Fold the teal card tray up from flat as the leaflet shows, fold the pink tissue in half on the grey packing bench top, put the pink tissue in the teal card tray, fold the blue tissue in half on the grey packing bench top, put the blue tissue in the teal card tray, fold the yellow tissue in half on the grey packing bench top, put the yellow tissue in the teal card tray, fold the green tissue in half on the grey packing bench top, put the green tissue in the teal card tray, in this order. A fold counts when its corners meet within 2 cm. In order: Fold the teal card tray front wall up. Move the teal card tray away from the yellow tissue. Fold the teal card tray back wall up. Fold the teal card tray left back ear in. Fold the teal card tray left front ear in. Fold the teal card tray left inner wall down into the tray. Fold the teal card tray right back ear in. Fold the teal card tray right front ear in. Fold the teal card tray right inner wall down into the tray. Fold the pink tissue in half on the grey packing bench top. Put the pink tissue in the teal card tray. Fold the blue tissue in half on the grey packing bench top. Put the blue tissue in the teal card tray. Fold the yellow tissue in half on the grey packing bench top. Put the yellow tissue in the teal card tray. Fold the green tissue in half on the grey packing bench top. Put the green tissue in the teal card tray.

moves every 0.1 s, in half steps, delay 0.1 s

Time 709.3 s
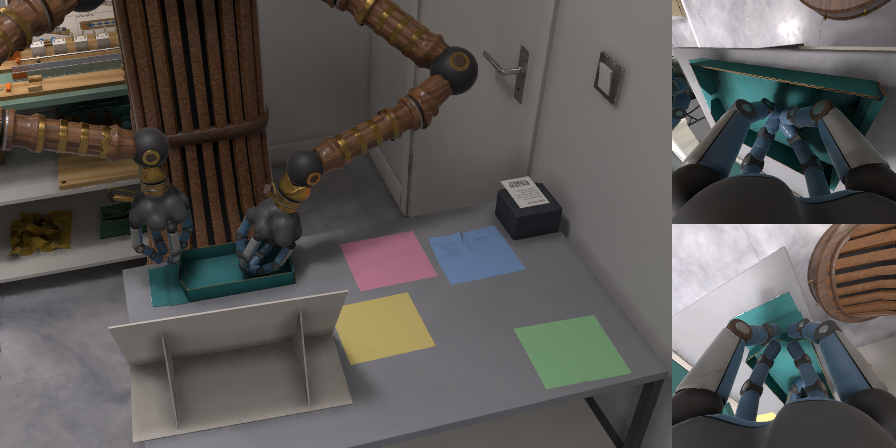C540 R400817601499600500582501557020t500480679i520500679m500520679r480500679e306708584 L446831606454588487542534584000t500504671i514498677m504487677r491493673e562741670

hold
hold
R484498484508512483500t500495500i505500500m500504500r496500500e446480527
R468496468516524467500e389480564
R458496461519528460500r496500500
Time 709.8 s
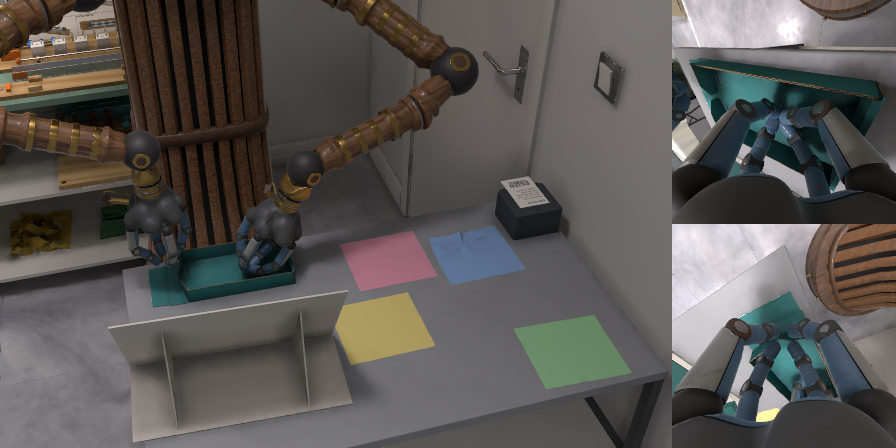C540 R398817599507600503585492552024t500478679i522500679m500522679r478500679e302706586 L446831606453587487542535584000t500504671i514498677m504486677r492493673e562741670

R462516466520530455500i502500500m500502500
R467540469522534451500
R472550473520532455500
R485540481511518473500
